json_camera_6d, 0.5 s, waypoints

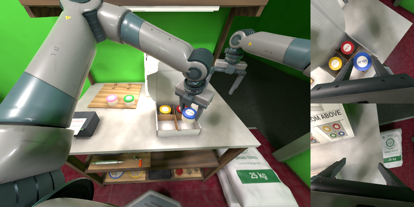R 370 -80 613, 0 75 66, 95 21 -24, 128. L 164 47 493, 18 60 78, 74 45 -51, 66. Base. Camera 1295, 0 -75 -66
{"right": {"position": [0.370, -0.080, 0.613], "rotation": [0.313, -0.630, 0.710, 0.950, 0.206, -0.235], "gripper": 0.128}, "left": {"position": [0.164, 0.047, 0.493], "rotation": [0.654, -0.666, 0.358, 0.735, 0.449, -0.508], "gripper": 0.066}, "base": [0.000, 0.000, 0.000]}

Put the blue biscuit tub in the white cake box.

{"right": {"position": [0.369, -0.080, 0.613], "rotation": [0.311, -0.632, 0.710, 0.950, 0.203, -0.236], "gripper": 0.128}, "left": {"position": [0.163, 0.082, 0.525], "rotation": [0.659, -0.658, 0.363, 0.732, 0.454, -0.507], "gripper": 0.060}, "base": [0.000, 0.000, 0.000]}
